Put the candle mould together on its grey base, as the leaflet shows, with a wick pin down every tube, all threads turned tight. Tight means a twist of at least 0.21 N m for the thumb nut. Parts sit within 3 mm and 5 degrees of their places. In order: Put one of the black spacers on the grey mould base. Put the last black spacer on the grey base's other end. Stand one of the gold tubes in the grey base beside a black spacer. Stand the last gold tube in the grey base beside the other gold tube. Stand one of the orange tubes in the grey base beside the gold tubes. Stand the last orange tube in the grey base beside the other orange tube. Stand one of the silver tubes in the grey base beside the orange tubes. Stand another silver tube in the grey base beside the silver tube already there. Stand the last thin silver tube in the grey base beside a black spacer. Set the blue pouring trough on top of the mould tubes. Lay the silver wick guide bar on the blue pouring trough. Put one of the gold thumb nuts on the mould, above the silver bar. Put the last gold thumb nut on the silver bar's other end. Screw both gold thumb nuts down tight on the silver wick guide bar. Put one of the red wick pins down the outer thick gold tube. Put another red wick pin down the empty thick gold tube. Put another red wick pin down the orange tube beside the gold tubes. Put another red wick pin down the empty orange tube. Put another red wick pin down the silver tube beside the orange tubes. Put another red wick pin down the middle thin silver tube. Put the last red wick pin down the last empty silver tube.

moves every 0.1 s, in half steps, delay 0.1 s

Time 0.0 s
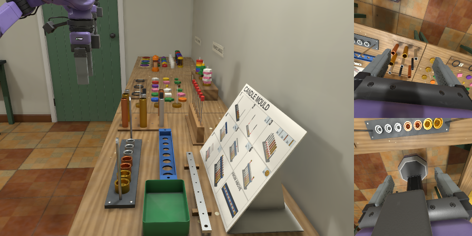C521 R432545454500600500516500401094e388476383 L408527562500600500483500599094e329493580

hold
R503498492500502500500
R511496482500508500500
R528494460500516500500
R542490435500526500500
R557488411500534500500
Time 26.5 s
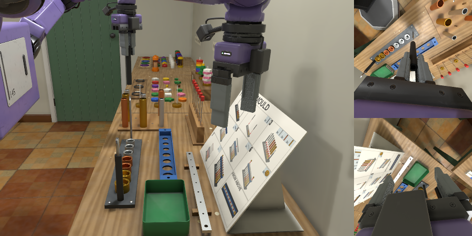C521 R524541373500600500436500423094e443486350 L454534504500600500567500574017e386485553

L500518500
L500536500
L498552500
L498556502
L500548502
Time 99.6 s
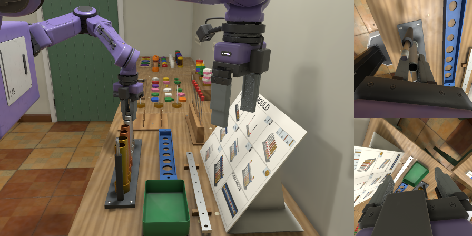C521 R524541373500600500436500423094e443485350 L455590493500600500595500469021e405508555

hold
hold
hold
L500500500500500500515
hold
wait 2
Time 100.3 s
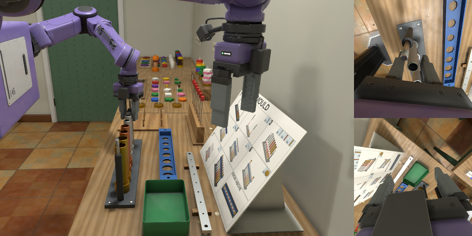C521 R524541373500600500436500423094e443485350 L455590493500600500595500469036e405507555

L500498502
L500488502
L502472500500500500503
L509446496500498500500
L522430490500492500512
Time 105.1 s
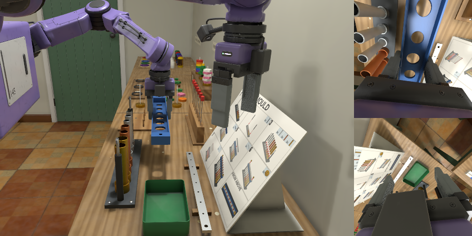C521 R524541373500600500436500423094e443485350 L482580477500600500600500507052e424502532

L420424439e475446493
L412434435e477452490
L414452438
L421476443
L441500457
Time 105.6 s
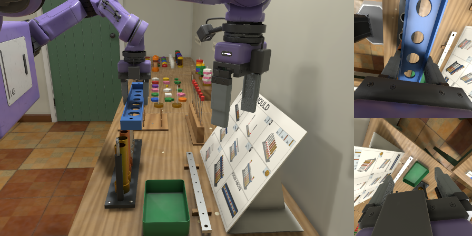C521 R524541373500600500436500423094e443485350 L464565463500600500600500507052e418490531

L466516475
L487520492
L496512499
hold
hold
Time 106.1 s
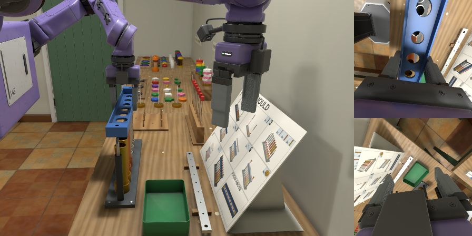C521 R524542373500600500436500423094e443485350 L458569459500600500600500507052e418488529

hold
hold
hold
L500498500
L500500500
L498504500
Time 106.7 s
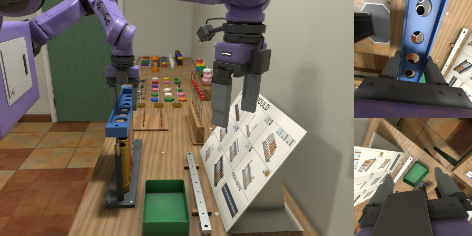C521 R524541373500600500436500423094e443485350 L458569459500600500600500507052e418488529

L498508500
L498510500
L500510500
L500508500e506510501
L498508500
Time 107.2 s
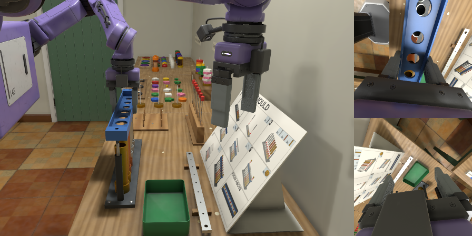C521 R524541373500600500436500423094e443485350 L458571459500600500600500507052e419489528

L498508500
L498510502
L500510500
L500508500
L500506500
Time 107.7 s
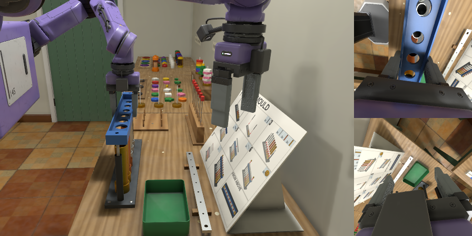C521 R524541373500600500436500423094e443485350 L457574459500600500600500507052e420491529

hold
hold
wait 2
L498498500
L498502500
L498506500
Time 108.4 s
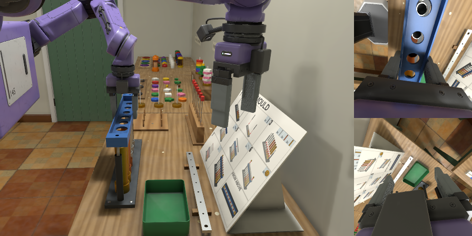C521 R524541373500600500436500423094e443485350 L457575459500600500600500507052e421491529

L498508500
L500508500
L500508500
L500508500
L498508500
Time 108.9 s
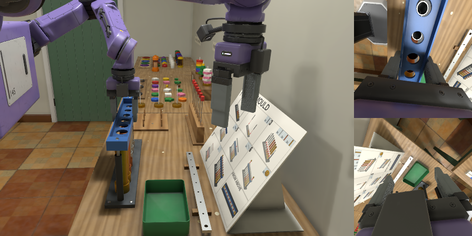C521 R524541373500600500436500423094e443485350 L458578459500600500600500507052e421492528

L498508500
L498508500
L500508500
L500508500
L500508500
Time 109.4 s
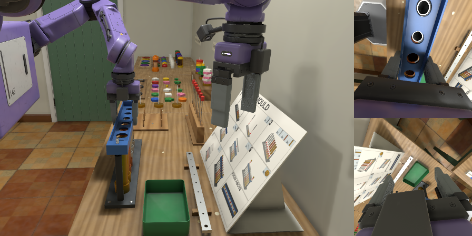C521 R524541373500600500436500423094e443485350 L457581459500600500600500507052e422493528

L498508500
L498508500
L498506500
hold
hold
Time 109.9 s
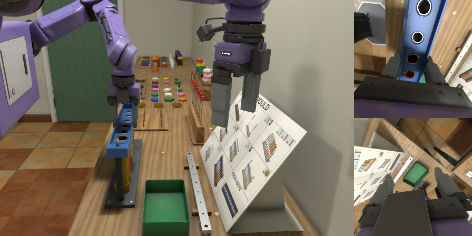C521 R524541373500600500436500423094e443485350 L457583459500600500600500507052e423494528

hold
L500498500
hold
hold
hold
L500496500
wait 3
R498500502 L498496500500500500514
R496508509500504500500 L498500500
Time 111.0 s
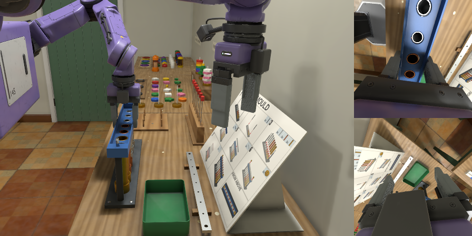C521 R524541373500600500436500423094e443485350 L458583459500600500600500507052e423494528

R496518522500508500492 L498500500
R492536543500516500500 L500494502
R490554563500524500493 L500478502
R485568581500532500500 L499450504
R483576591500536500493 L500426512
